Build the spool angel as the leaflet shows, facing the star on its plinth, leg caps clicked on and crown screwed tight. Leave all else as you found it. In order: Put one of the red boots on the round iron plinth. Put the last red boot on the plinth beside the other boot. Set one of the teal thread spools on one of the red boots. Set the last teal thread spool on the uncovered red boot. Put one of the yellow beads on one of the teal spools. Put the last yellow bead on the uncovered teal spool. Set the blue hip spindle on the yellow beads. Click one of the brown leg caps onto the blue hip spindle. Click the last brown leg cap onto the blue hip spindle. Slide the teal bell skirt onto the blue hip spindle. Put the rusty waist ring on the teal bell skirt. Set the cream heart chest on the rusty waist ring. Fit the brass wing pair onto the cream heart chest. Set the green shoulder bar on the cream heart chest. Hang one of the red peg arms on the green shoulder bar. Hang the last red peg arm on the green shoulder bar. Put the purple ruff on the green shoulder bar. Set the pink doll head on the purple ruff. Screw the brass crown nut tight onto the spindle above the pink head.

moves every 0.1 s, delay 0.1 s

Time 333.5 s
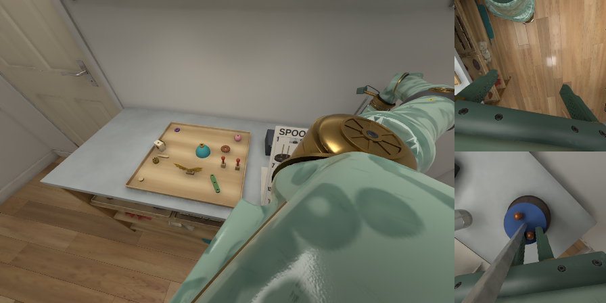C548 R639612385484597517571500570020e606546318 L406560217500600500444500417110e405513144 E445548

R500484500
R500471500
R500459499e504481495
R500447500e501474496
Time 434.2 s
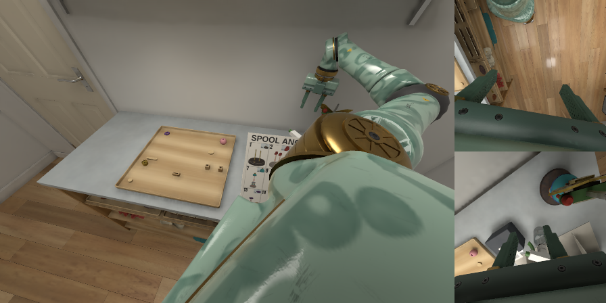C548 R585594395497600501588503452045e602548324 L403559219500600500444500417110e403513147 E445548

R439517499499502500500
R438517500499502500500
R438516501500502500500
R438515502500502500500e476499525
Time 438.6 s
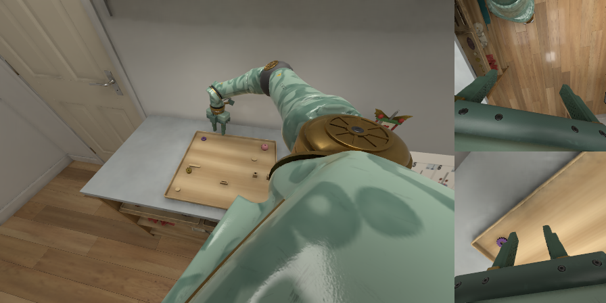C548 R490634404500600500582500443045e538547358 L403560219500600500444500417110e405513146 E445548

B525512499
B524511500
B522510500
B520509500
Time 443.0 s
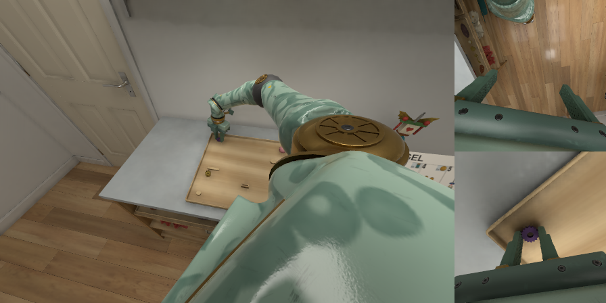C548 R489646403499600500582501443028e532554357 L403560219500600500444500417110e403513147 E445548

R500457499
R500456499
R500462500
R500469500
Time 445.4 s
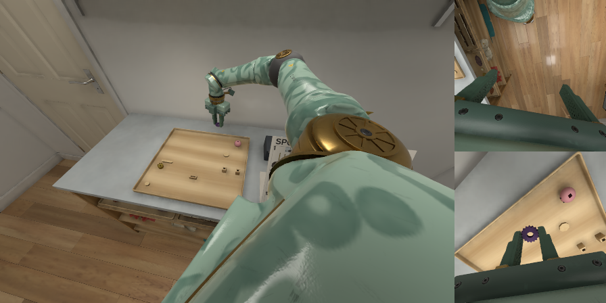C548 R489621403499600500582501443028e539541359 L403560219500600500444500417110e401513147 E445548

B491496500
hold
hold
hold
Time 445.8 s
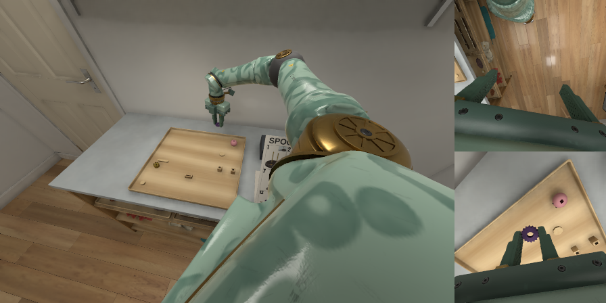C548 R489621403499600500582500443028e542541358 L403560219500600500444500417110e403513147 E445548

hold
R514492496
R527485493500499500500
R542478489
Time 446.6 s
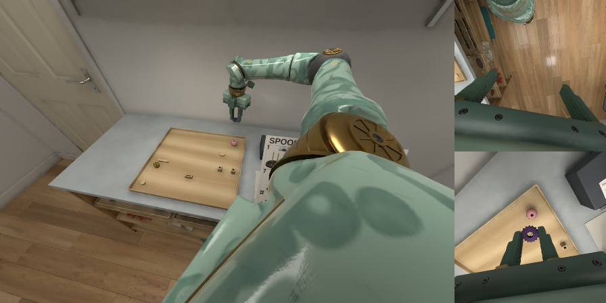C548 R513608398499600500584501445028e566539353 L403560219500600500444500417110e403513147 E445548

R559472489500498499500
R560472490499498499500
R560473491e533515471
R562474493499498499500
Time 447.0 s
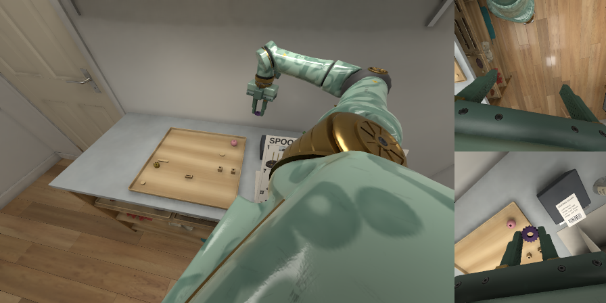C548 R538597394499600500585501447028e586545341 L403560219500600500444500417110e403513147 E445548

R562475494
R564477495500498499500
R564480496500498499500
R565483496
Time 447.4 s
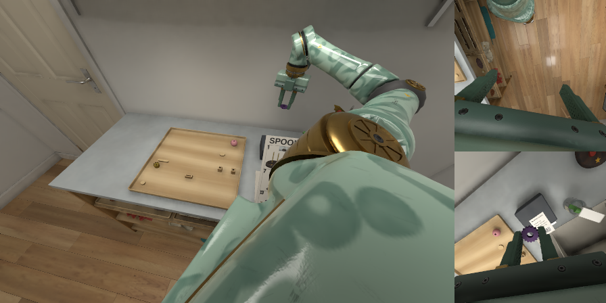C548 R563587391499600500586501450028e597547330 L403560219500600500444500417110e403513147 E445548

R565485496499498500500
R565488495500498500500
R566491494500498499500
R567493494500498499500
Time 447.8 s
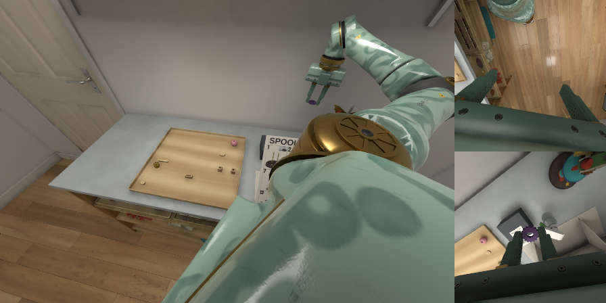C548 R590582390498600500588501452028e604542321 L403560219500600500444500417110e403513147 E445548

R565494493500498500500e505491491
R564495493500498499500e502493495
R559497494500498499500
R548498495
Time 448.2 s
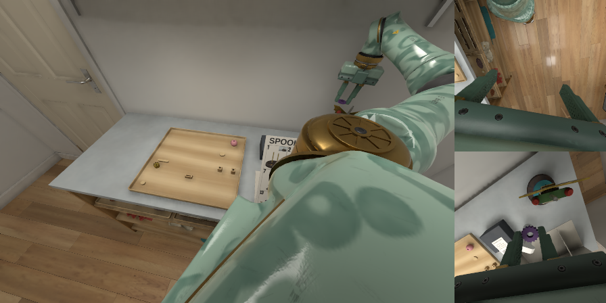C548 R616580387498600499589501454028e606538317 L403560219500600500444500417110e403513147 E445548

R535499496
R519500498501499499500
R507500499
hold
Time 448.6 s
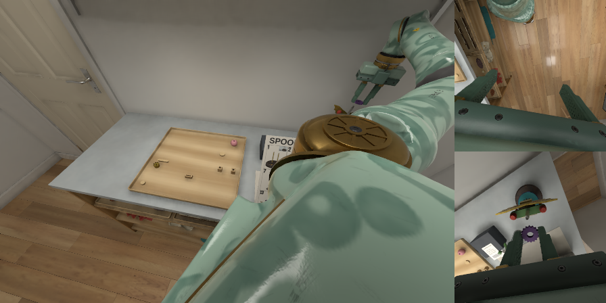C548 R629580386499600500590501455028e605535318 L403560219500600500444500417110e403513147 E445548

hold
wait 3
R499499501
hold
R500500500
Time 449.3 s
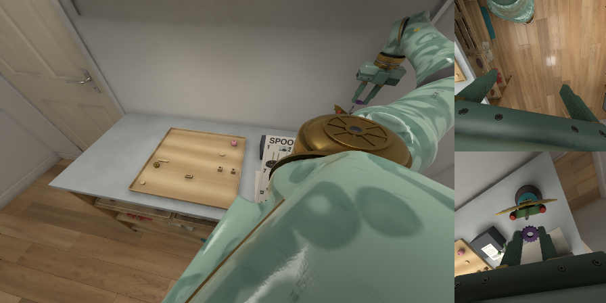C548 R629580386499600500590501456028e605535318 L403560219500600500444500417110e403513147 E445548

hold
hold
R500500501
R501502502
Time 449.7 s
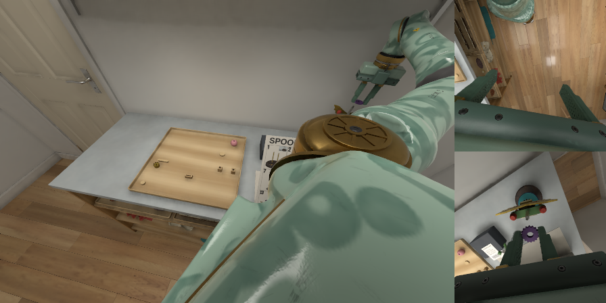C548 R629580386499600500590501456028e605535318 L403560219500600500444500417110e403513147 E445548

R502503503
R502504503
R501504503
R501504503
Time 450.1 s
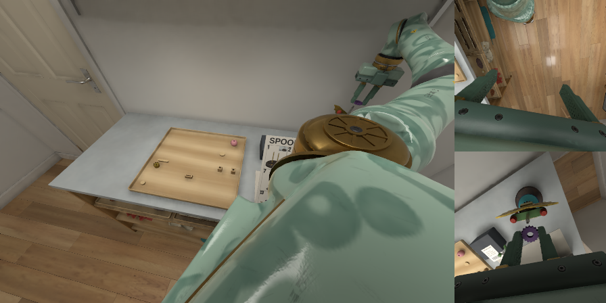C548 R629581387499600500590501456028e604536320 L403560219500600500444500417110e403513147 E445548

R502503503
R502503504
R502504503
R502504503
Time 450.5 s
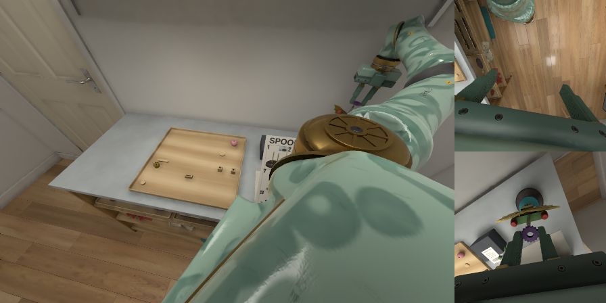C548 R630583389499600500590501455028e603536322 L403560219500600500444500417110e403513147 E445548

R502504502
R501504502
R501505501
R500505501
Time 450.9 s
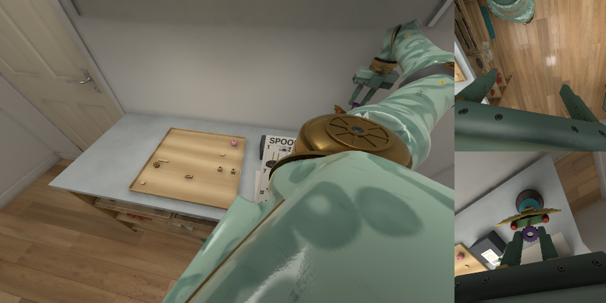C548 R631585390499600500590501455028e602537323 L403560219500600500444500417110e403513147 E445548

R500505500
R500505500
R500505500
R500505500
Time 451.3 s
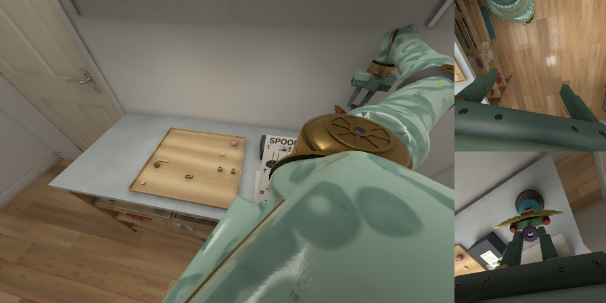C548 R631587390499600500590501456028e602538323 L403560219500600500444500417110e403513147 E445548

R500504500
hold
hold
hold
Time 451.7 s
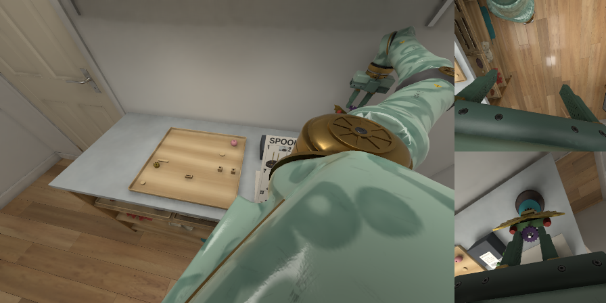C548 R631589390499600500590501456028e602539323 L403560219500600500444500417110e403513147 E445548

hold
hold
R501499499
hold
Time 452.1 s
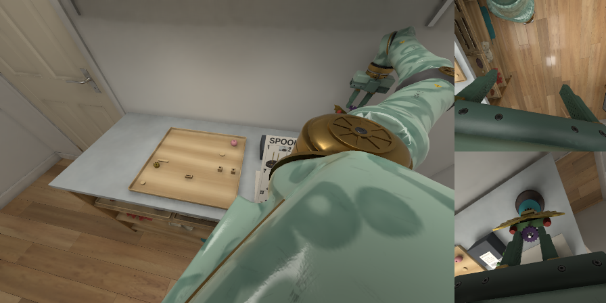C548 R631589390499600500590501456028e602539323 L403560219500600500444500417110e403513147 E445548

hold
R500500499
hold
R500501500
R500507500
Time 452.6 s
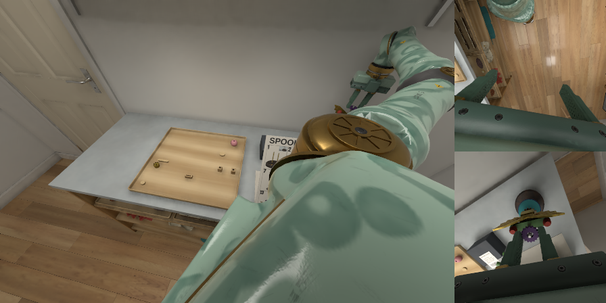C548 R631589390499600500590501456028e602539323 L403560219500600500444500417110e403513147 E445548

R500515500
R500518500
R500517500
R500512499
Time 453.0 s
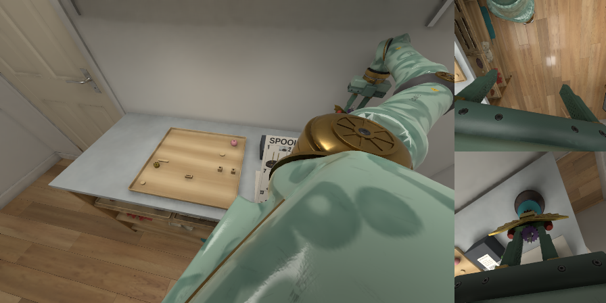C548 R631594390499600500590501456028e602542323 L403560219500600500444500417110e403513147 E445548

R500508499e500508500
hold
R500501500500500500510
R501500500499500500506
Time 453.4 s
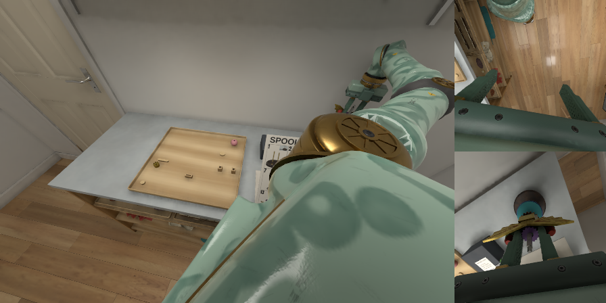C548 R631596390499600500590501455028e603543323 L403559219500600500444500417110e403513147 E445548

hold
hold
hold
hold
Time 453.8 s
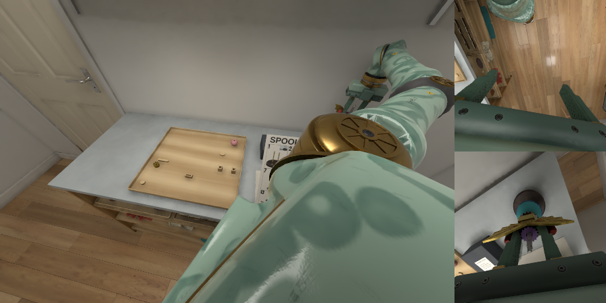C548 R631596389499600499590500455034e602543323 L403559219500600500444500417110e403513147 E445548

hold
hold
hold
R500495500
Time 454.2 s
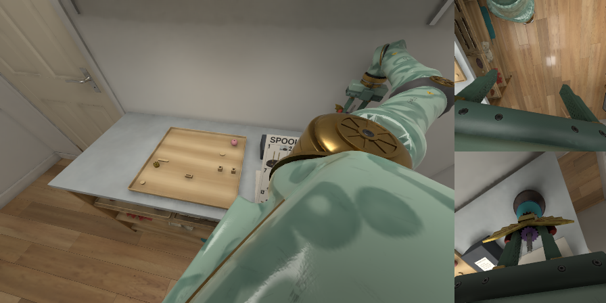C548 R631596390499600499590500455034e602543323 L403559219500600500444500417110e403513147 E445548

R500489500
R500475500
R497463500
R481464502501498500500
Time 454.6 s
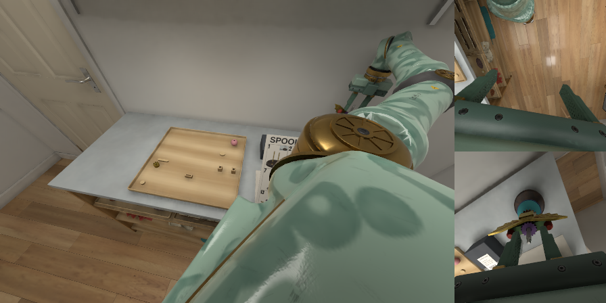C548 R631589390499600499590500455034e602540324 L403559219500600500444500417110e403513146 E445548

R464478505501497500517
R452502507500496500500e505508493
R447523508499496500500e502520498
R445533509500496501500
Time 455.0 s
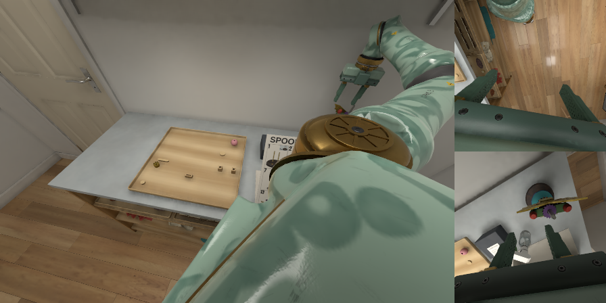C548 R616584392500600500591500459051e604537321 L403559219500600500444500417110e403513147 E445548

R444535508500495501500
R444532506500495501500
R442530505500495500500e492518510 Le500500499
R440526504500496501500e490517512
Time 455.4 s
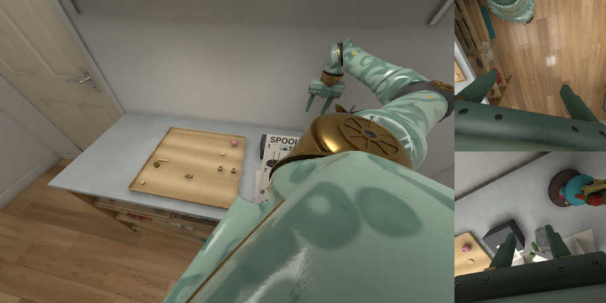C548 R593598395500600500594500466051e603545322 L403559219500600500444500417110e403513147 E445548

R438524503500496501500
R438520500500495501500
R438517498500495500500
R437515497500495500500
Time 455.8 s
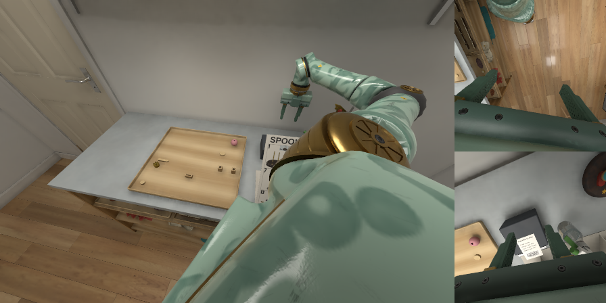C548 R568607395500600500596500472051e598550328 L403559219500600500444500417110e403513147 E445548

R436515497500495501500e480501521
R437518498501496501500
R440521500501496501500
R443526501500495500500
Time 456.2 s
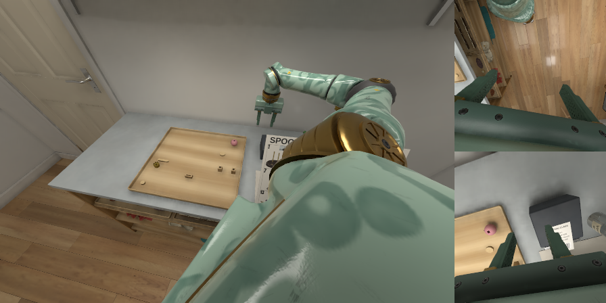C548 R542615394500600500598500478051e589550337 L403559219500600500444500417110e403513147 E445548

R444529502500495501500
R448532504500496501500e452487529 Le500500499
R454533504500496501500e453499523
R462532502500497501500
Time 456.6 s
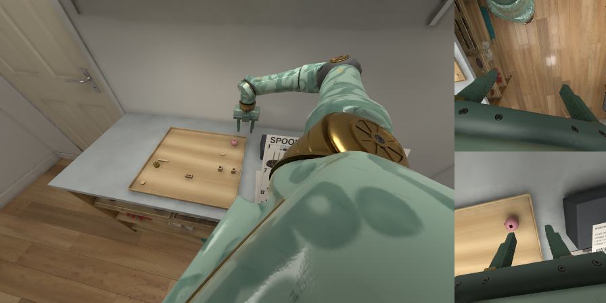C548 R520626395501600500599499484051e572542350 L403559219500600500444500417110e403513147 E445548

R471524502501498501500
R486512502501499501500
hold
hold
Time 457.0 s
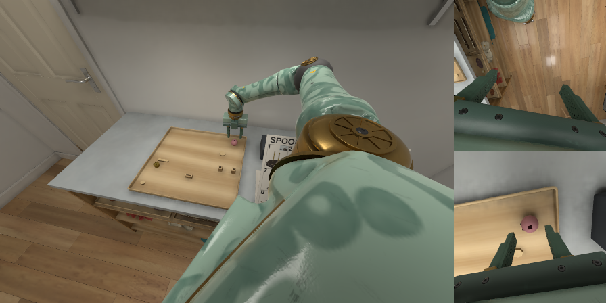C548 R510635396500600500599500487051e559544355 L403559219500600500444500417110e403513146 E445548

hold
R500510500500497500500e491499502
R500521500500494500500
R500524500
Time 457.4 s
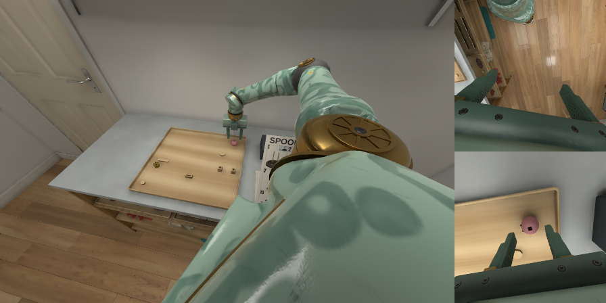C548 R509639396500600500599500490051e558546356 L403560220500600500444500417110e403514147 E445548

R501521500500498500500
R500513500
R500508499
R500504500501500500500
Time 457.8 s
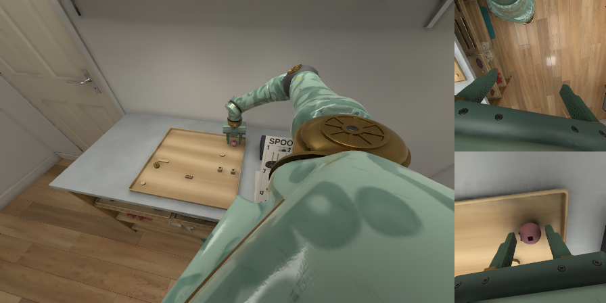C548 R509647396500600500600500493051e553549356 L403561220500600500444500417110e403514147 E445548

hold
hold
hold
R501499500500500500479
hold
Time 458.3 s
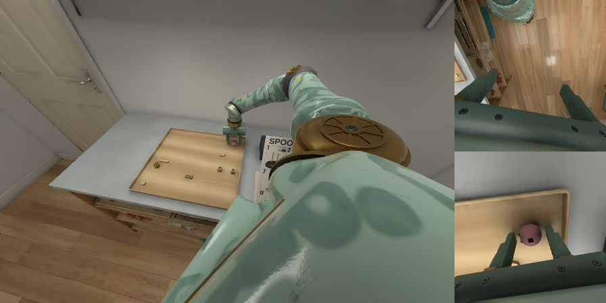C548 R509648396500600500600500493051e553549356 L403561220500600500444500417110e403514147 E445548

hold
hold
R500494500
R500486499500500500495
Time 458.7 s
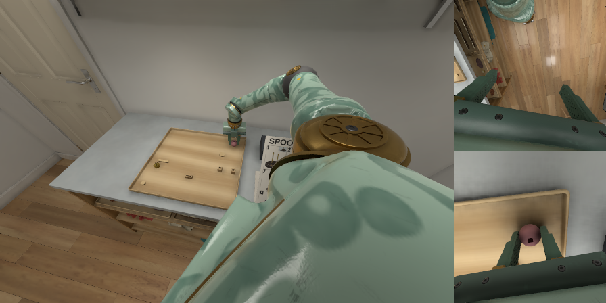C548 R509647396500600500600500493035e553549356 L403561220500600500444500417110e403514147 E445548

R500477499
R500472499
R500476500
R500487500
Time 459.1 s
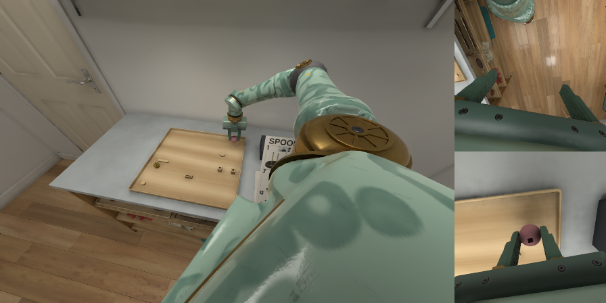C548 R509638396500600501600500493035e557546356 L403561220500600500444500417110e403514147 E445548

hold
hold
hold
hold
R505488501500496500500
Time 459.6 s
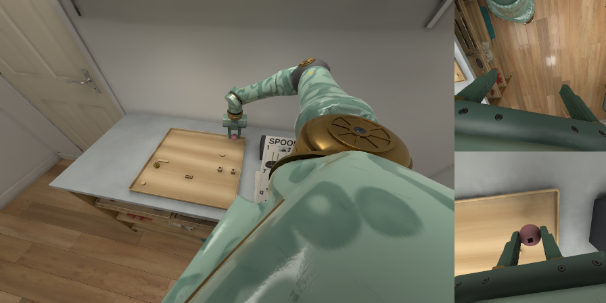C548 R509636396500600500600500493035e558545355 L403561220500600500444500417110e403514147 E445548

R510474504500491500500
R517459506500486500500
R522450507500482500500
R525445508499480500500
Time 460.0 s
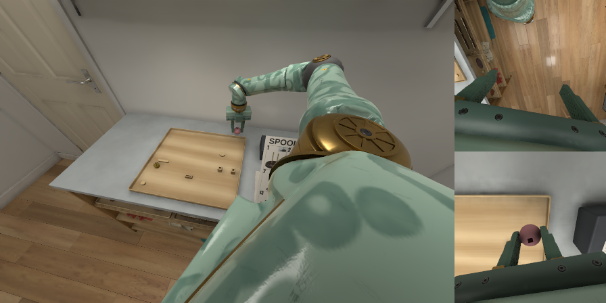C548 R514624398500600501600500508035e564543354 L403561220500600500444500417110e403514147 E445548

R528442508499479500500
R531442508499478500500
R534444507500479499500
R538447505500479499500
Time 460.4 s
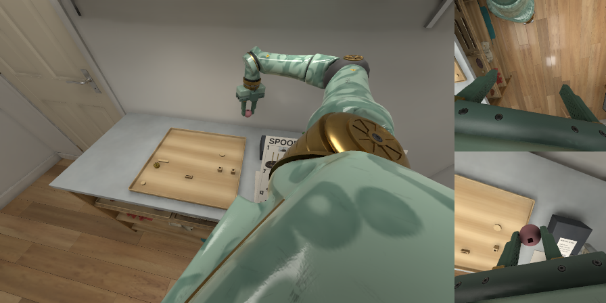C548 R526601401499600500593501537035e575541348 L403561220500600500444500417110e403514147 E445548

R543451504500479499500
R549458501499480499500e516505487
R555465498499482499500
R560477494499485500500
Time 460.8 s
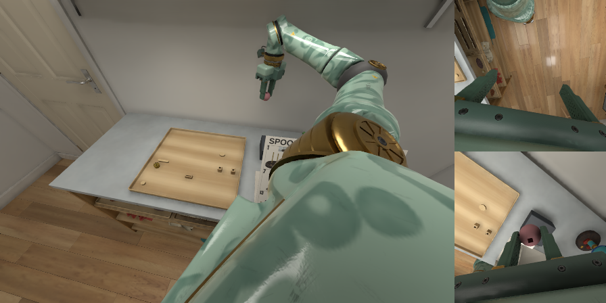C548 R545581403499600501578500562035e583542343 L403561220500600500444500417110e403513147 E445548

R564487491499488499500e527493476 Le500500499
R566495489500490499500e528485473
R565498488500491499500e527484470
R565499488500492500500
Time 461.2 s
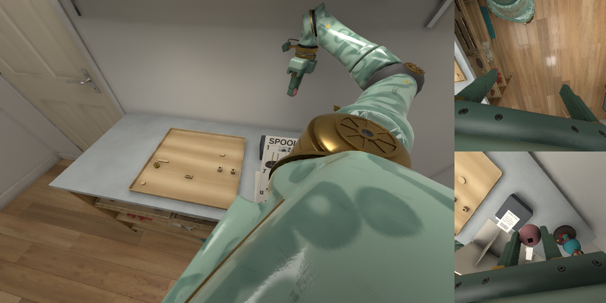C548 R571577399499600500567500575035e593541334 L403560220500600500444500417110e403513147 E445548

R565499489500492500500
R565501488500492499500
R564501488500492499500e511495483
R564501488500493500500e507496489
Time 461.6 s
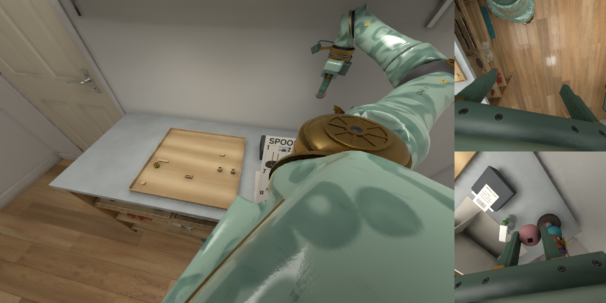C548 R597577394499600500557500582035e601536324 L403560220500600500444500417110e403514147 E445548

R564502488500493500500e504495493
R560502489500493499500e500494498
R554501490500494499500e497494504
R541500493500495499500
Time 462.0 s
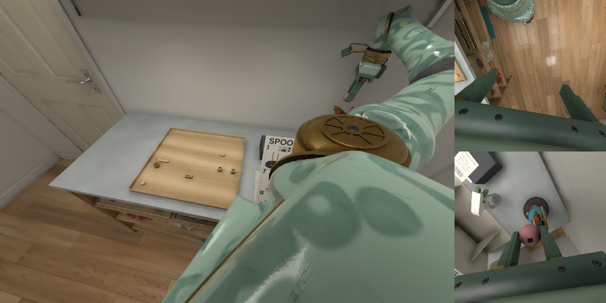C548 R623578390499600500549501587035e603534321 L403560220500600500444500417110e403513147 E445548

R528500496
R513501498500498499500
hold
R500500500
